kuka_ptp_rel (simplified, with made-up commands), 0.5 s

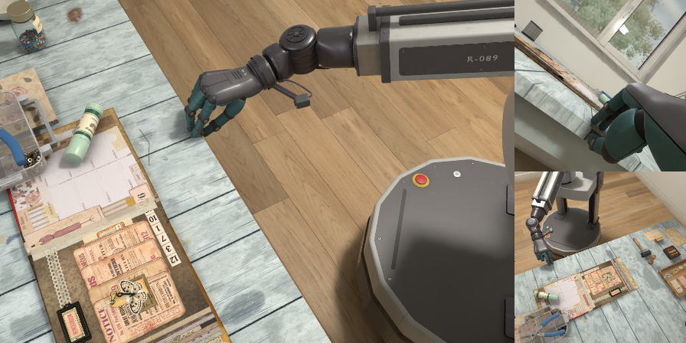R joints -6 76 22 84 -37 -94, 675 211 753, 44 44 -78, 56 54 63, 13, tips 15 34 122, 24 62 123, 6 62 123, -9 32 78, -18 32 71. Torso joints 459. Camera 411 759 1472, 16 -55 -82, -96 -28 0

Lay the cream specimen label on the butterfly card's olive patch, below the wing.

PTP_REL {A1 0.71, A2 -2.12, A3 -1.6, A4 9.50, A5 -1.48, A6 -8.94}
GRIP(13.1)
